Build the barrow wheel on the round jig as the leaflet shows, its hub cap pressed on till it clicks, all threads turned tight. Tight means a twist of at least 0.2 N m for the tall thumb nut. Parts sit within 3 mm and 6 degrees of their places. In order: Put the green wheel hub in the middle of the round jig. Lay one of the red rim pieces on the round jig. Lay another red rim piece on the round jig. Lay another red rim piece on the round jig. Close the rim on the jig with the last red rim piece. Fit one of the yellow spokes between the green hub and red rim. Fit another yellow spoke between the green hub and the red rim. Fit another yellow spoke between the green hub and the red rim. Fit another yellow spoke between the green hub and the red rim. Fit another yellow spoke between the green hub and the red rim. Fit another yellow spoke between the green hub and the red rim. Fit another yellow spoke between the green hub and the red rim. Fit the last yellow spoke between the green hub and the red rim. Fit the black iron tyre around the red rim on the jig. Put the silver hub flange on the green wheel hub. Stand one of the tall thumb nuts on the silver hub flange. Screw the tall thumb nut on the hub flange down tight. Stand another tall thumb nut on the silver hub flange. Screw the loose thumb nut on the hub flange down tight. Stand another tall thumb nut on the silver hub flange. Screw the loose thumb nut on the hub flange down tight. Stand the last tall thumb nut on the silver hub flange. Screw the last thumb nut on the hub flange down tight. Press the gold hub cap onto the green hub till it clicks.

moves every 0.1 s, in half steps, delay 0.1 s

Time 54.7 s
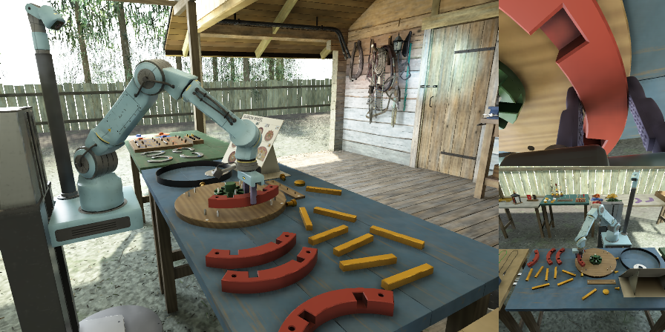C515 R496591476499600500544500410037e429494486

R500510500
R500510500
R500510500
R500510500
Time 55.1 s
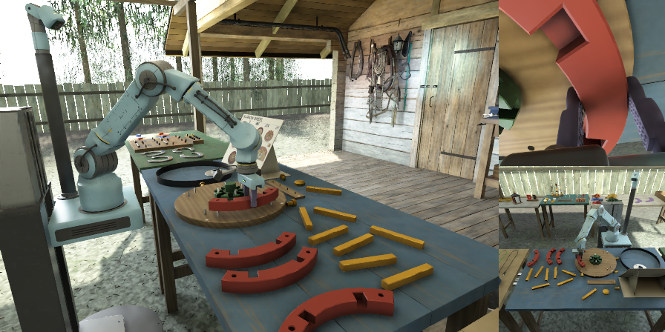C515 R496594476499600500544500410037e430496486

R500510500
R500510500
R500510500
R500510500
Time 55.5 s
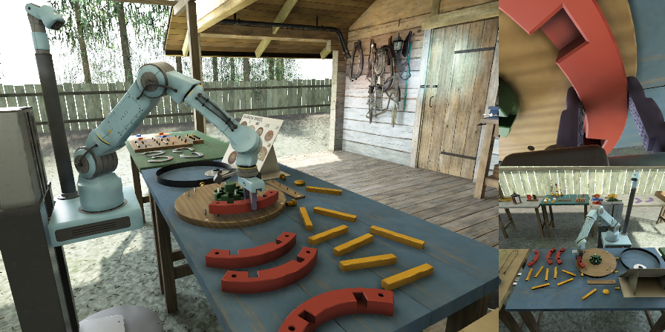C515 R496596476499600500544500410037e431497486

R500510500
R500510500
R500510500
R500510500
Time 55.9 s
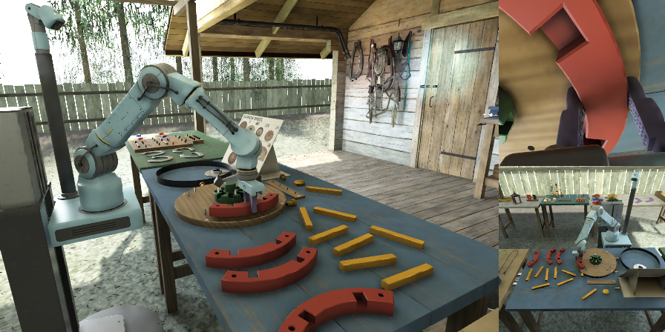C515 R496598476499600500544500410037e432498486

R500508500
R500506500
hold
hold
R500500500
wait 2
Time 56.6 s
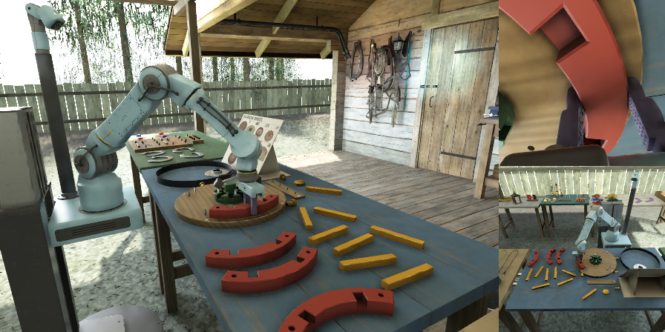C515 R496600476499600500544500410037e432498486

hold
R500500500500500500510
hold
hold
hold
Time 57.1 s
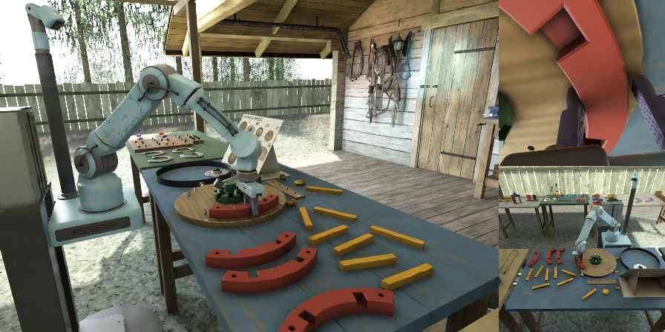C515 R496600476499600500544500410047e432498485

R500498500
R498486501
R498470501
R498446494
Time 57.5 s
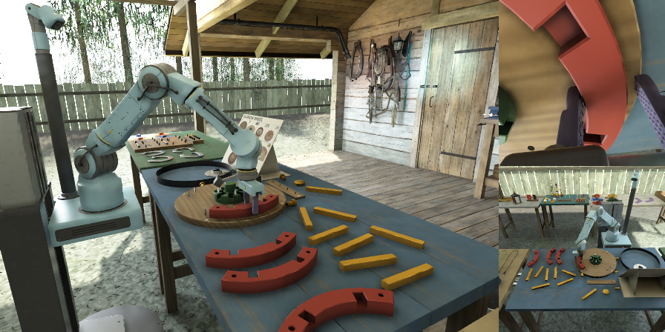C515 R495596476499600500544500410047e431497486

R501430480500500500505
R499444449501502502500
R501470420
R501490399500502500500
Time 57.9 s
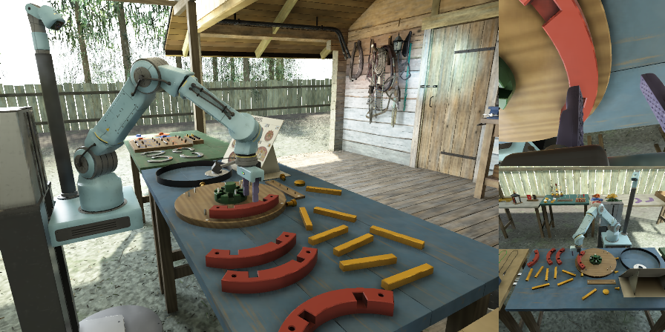C515 R495585468499600500544501410052e427493485

R500498389501504497500
R500504384
R499506382500502500500
R500504384500502500500
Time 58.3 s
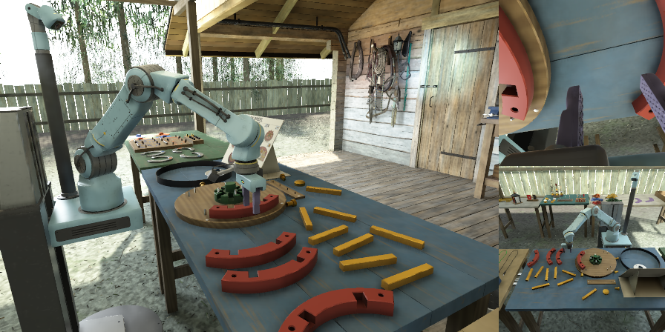C515 R496585444500600501542501409052e427499473

R500504390500504500500
R500512406
R500520423
R502520454
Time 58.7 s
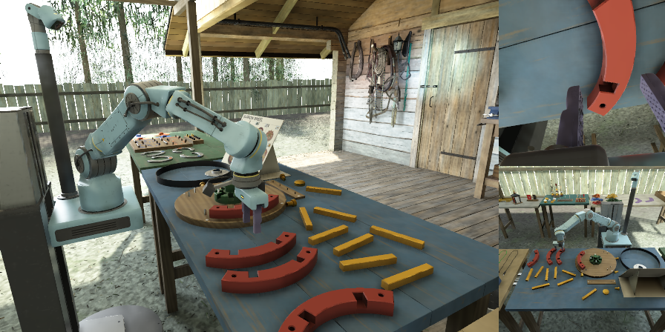C515 R496587421499600501540501408052e429511462

R501518480
R500510496
hold
hold
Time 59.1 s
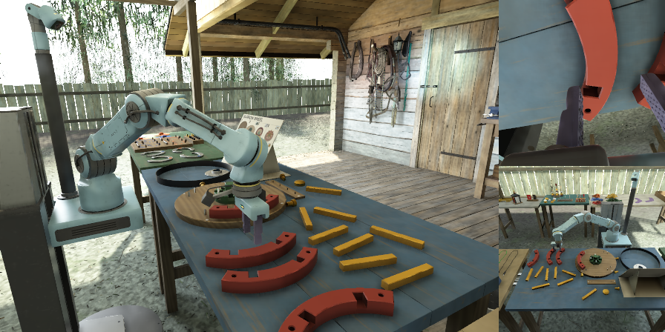C515 R496590417499600501540501408052e430516458

hold
R508512503
R515524505500502500500
R520536507
R522542507
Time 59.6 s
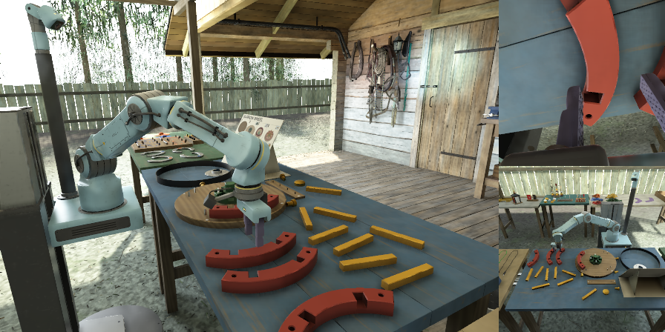C515 R498593418499600501540501408052e431518458

R517546504
R508542499
R500532496
R501524497499500498460
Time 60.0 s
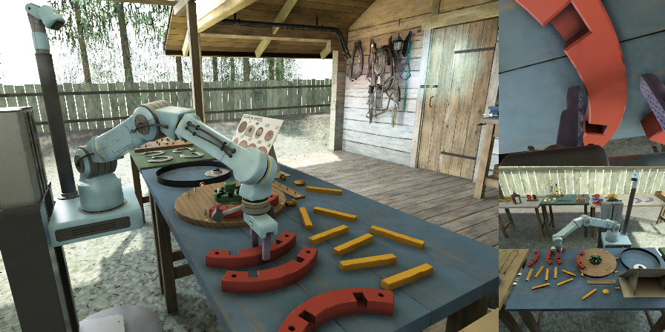C515 R501603418499600501539501408052e435526457

R499512498500500500460
R500502500500500500460
R500500500500500500462
hold
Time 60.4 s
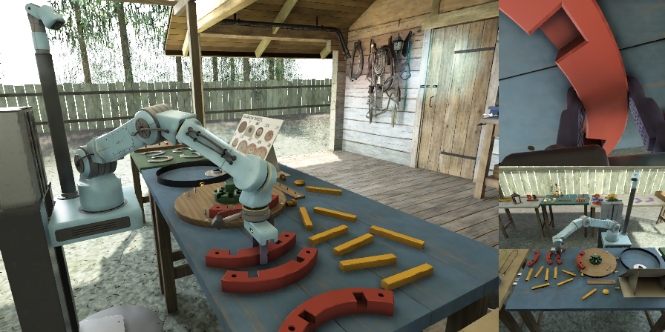C515 R501605418500600501539501408037e435526457

hold
R500498500
R500484500
R500466500
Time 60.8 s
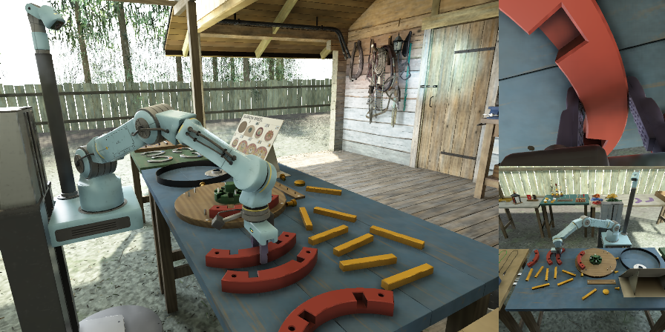C515 R501604418499600501539501408037e435526457

R501438504
R502420512500494500500
R503426535500484500500
R505448562500474500500
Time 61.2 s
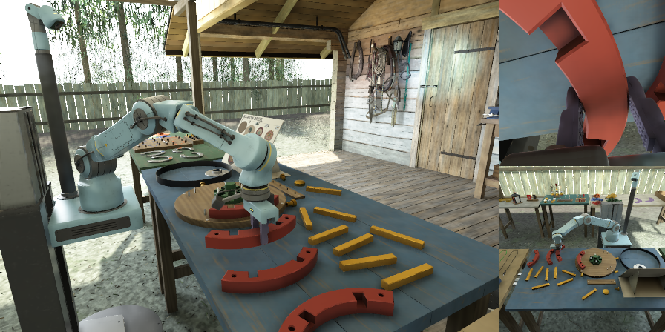C515 R501589421500600501544501410037e433518461

R511470590500462500500
R513486604500454500500e490454536
R513492611500450500500e493458537
R513492611502450499500
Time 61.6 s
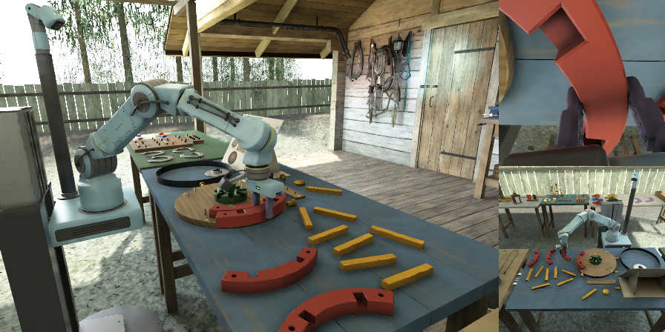C515 R504585443500600500571500430037e431507469

R513492611502452499500
R513492611500452500500
R512492609500452500500
R513492611500452500500
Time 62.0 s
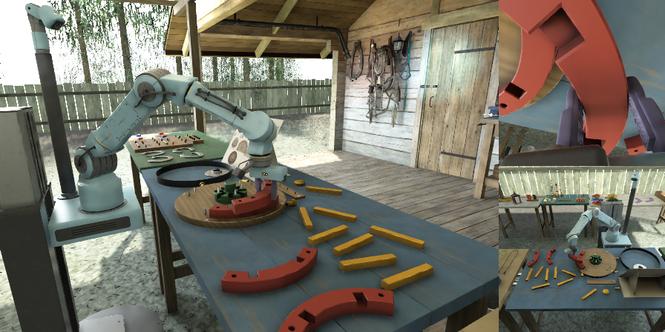C515 R506584468500600501592500461037e432501479

R513492611500452500500
R514490613500452500500
R512492609500452500500
R513492611500452500500
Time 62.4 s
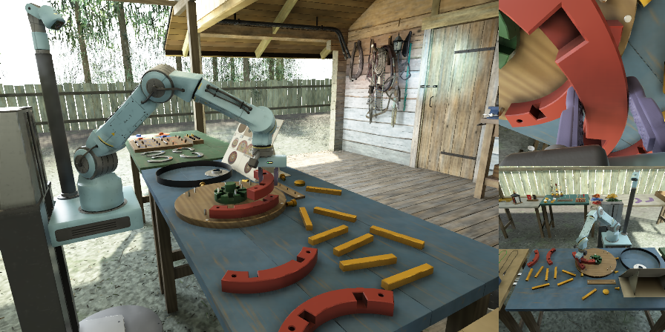C515 R509582489500600500600500493037e433499486

R512492609500454500500
R512494607502454499500
R512502598502456499500
R510510582500464500500
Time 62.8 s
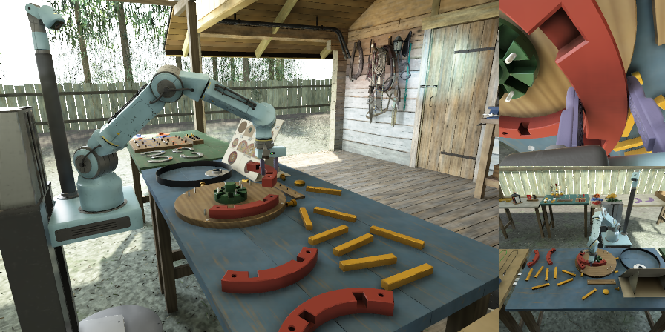C515 R511581513500600501596500529037e436499496

R506528554500476500500
R501540525500488500500
R501538508
R503524501
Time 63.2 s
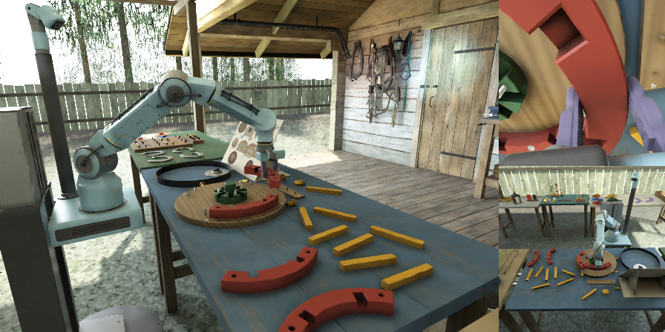C515 R512589524499600500590500544037e441504501

R499510498
hold
hold
hold
R500500500
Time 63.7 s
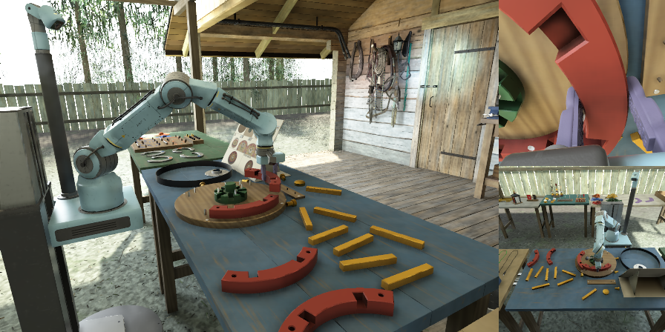C515 R512590523500600501590500543037e441505501

R498502501
R498506501
R497508499
R497510499499500503500
R497510499
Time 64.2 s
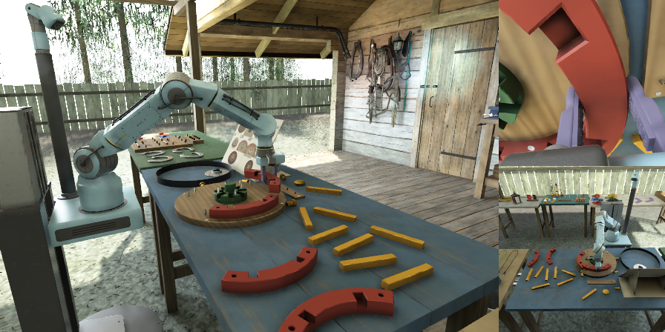C515 R512592523499600500590500543037e442505501

R498510501
R500510500e503506492
R501510502
R500510500
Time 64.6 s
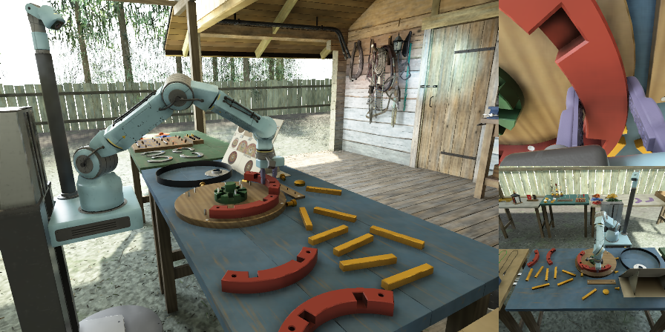C515 R511594523499600500590501543037e443506500

R498510501
R500510500
R500510500
R500510500
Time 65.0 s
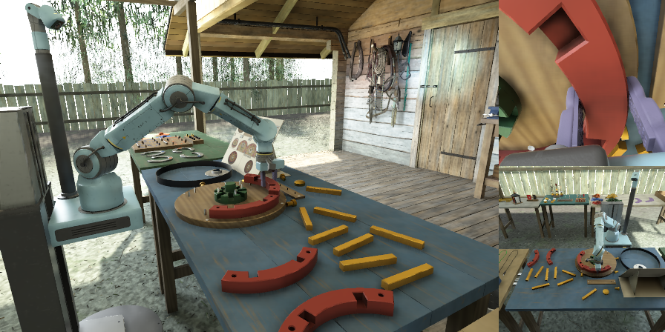C515 R511597523498600500590501543037e444508500

R500510500
R500510500
R500510500
R500508500
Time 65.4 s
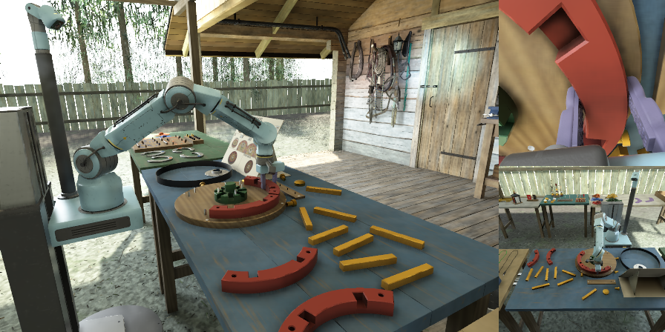C515 R511599523498600500590501543037e444509500

R500506500
R500508500
hold
hold
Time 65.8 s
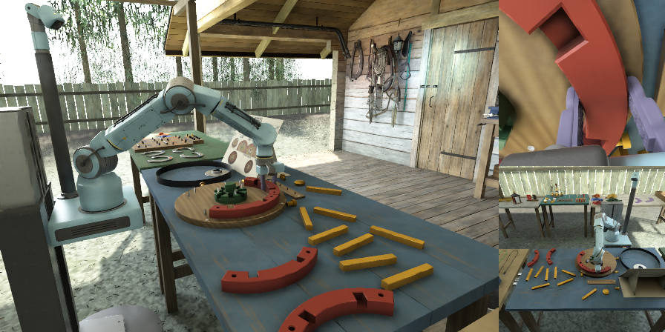C515 R511599523499600500590500543037e444509500

R500500500500500500500
hold
hold
hold
R500500500500500500510
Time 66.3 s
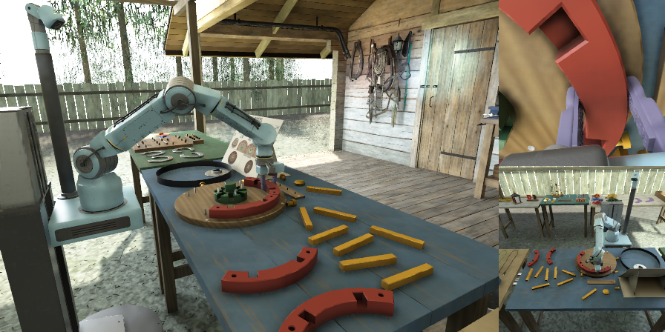C515 R511599523499600500590500543037e444509500

hold
hold
hold
R500496500
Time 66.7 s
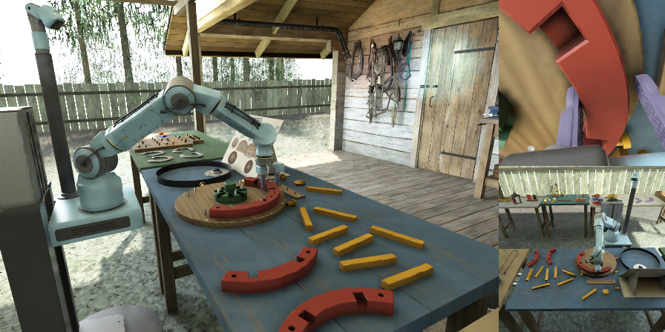C515 R511599523499600500590500543047e444509499

R497482499
R494460496498502501500
R491432493498508501500
R479422485498522501505
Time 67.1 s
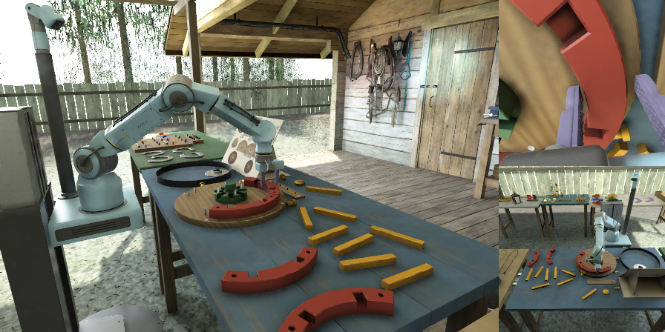C515 R510593523499600500591501542047e441504500

R457436467495546498500
R439460453491568499500
R430476446489580500500
R422484442489586500500
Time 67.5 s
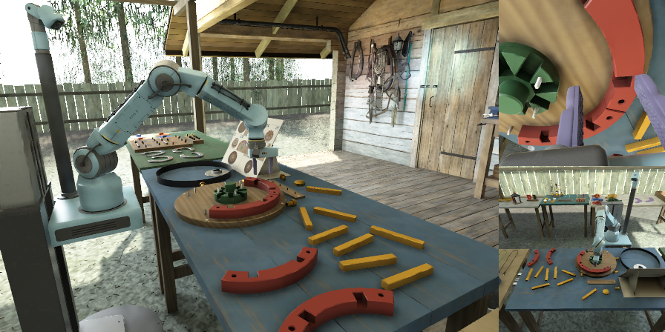C515 R500581515499600495600501504048e429490500

R419484441488588502500
R422484442490588506500
R419486441490588508500
R420488443492584507500
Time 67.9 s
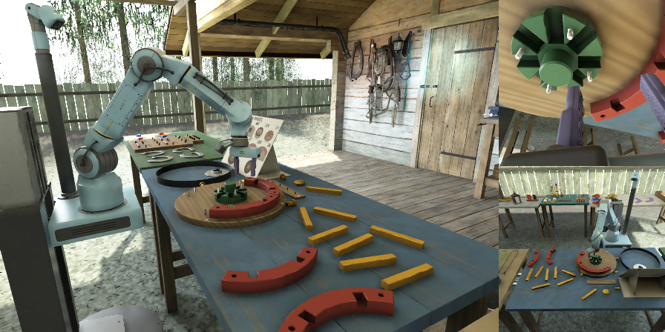C515 R485578503493599490585501448052e420483502

R431498454492574507500
R445514463495560508500
R468538478498534505500
R490550491499514503500
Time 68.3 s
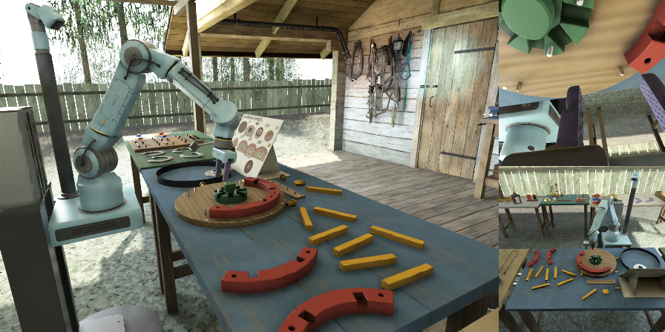C515 R470578493482598492544501410052e414478502

R497542499
R500526500
R500512500
hold
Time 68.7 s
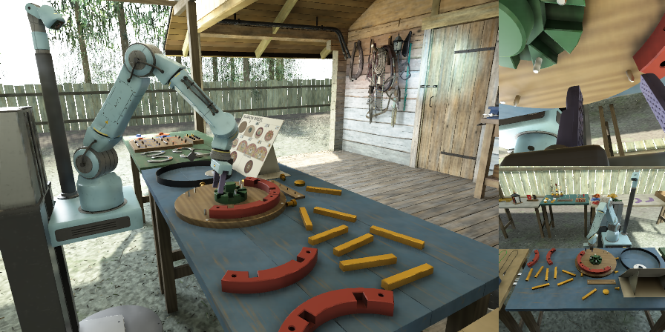C515 R468587492480598493538501407052e418482501

hold
R500500500
B500497500
B500491500
B500483500
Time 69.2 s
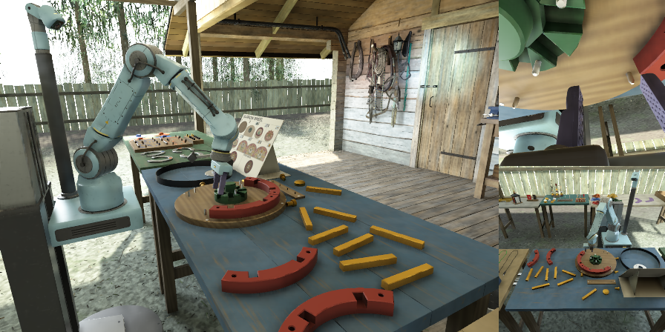C515 R469587491481598493538500407052e419482499

B500475500
B499468499
B499461499
B500455500
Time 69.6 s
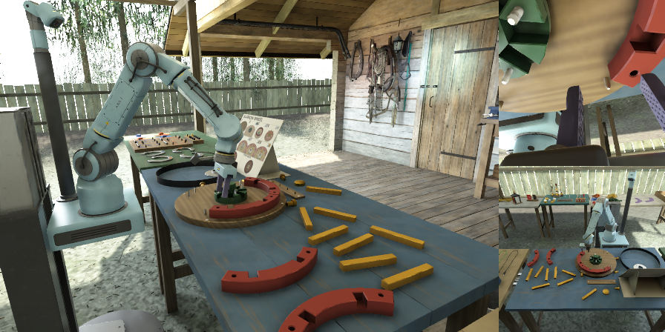C515 R474587480481598493538500407052e425482487

B500449500
B500444499
B499440499
B499437499
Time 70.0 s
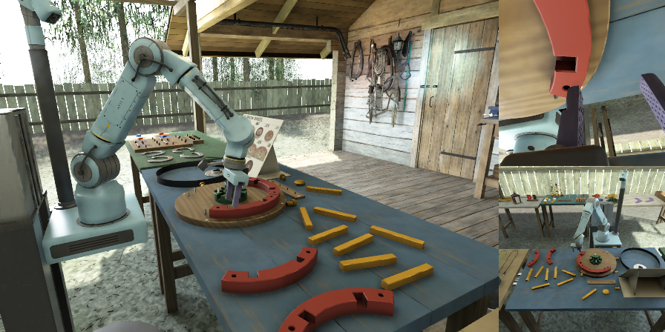C515 R484587459480598493538500407052e435482465

B500436499
B500432499
B500432499
B499433499
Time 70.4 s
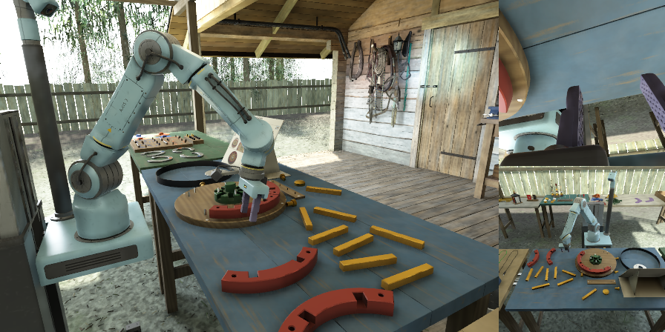C515 R495587436480598493538501407052e445482445

B499432500
B500436500
B500437499
B500442499
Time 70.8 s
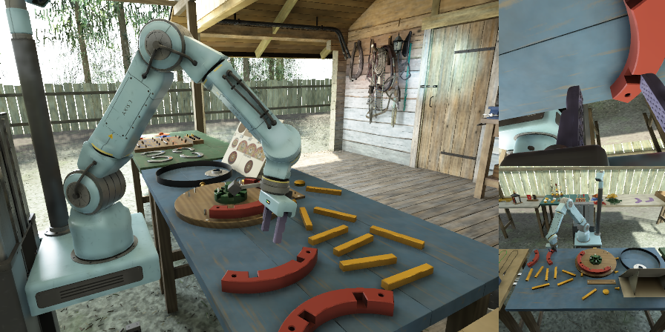C515 R508587409480598493537501407052e458482418

B500446499
B500451500
B500457500
B500462500
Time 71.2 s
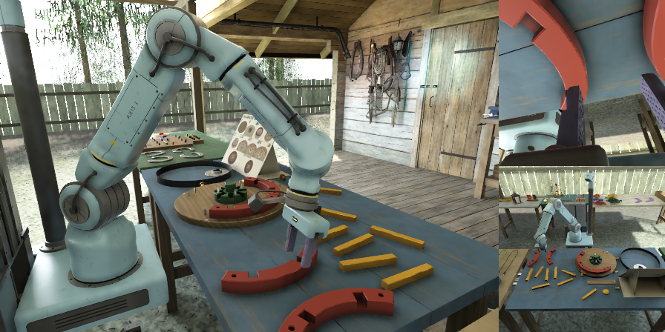C515 R519587387480598493537501407052e469482396

B500469499
B500476499
B500484500
B500492500
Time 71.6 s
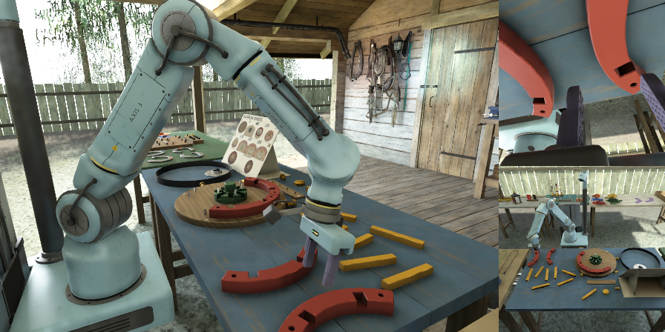C515 R525587374480598493537501407052e475482383

hold
hold
hold
hold
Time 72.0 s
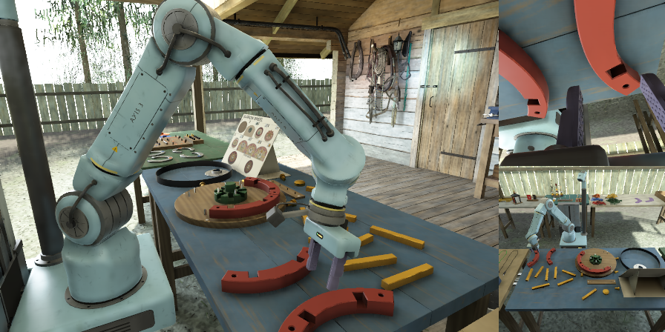C515 R526587372480598493537501407052e476482382

R505508502
R510518505
R517534506500498500500
R520544507500496500500
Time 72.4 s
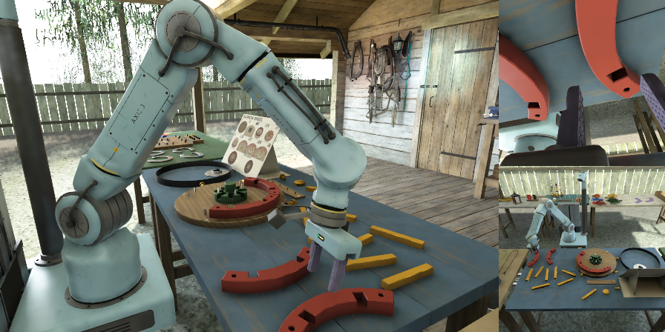C515 R527589373480598493537501407052e477483382

R519544505
R514540503
R504538500
R499536496
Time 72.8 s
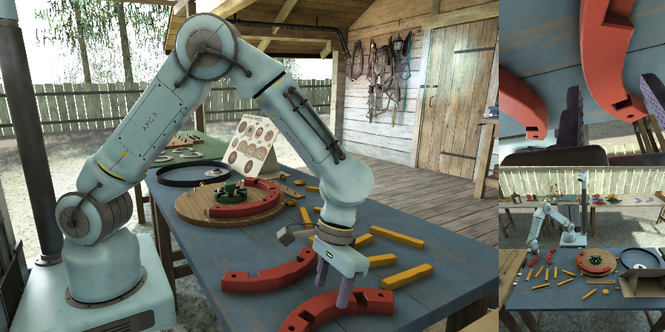C515 R531598374480598493538501408052e484489381

R499528496
R499518496500500500460
R499508498500500500460
R499502498500500500460
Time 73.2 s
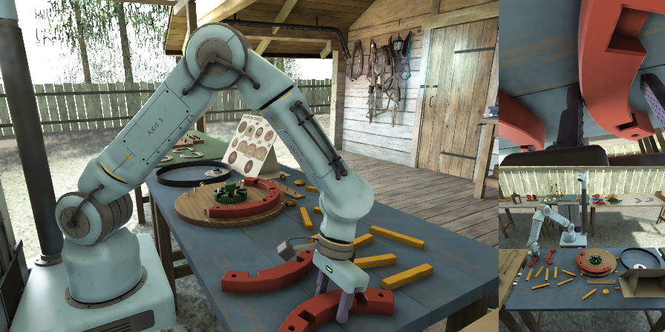C515 R530604373480598493539501408049e488492380

R500500500500500500460
R500500500500500500490
R500500500500500500490
R500496500500500500490
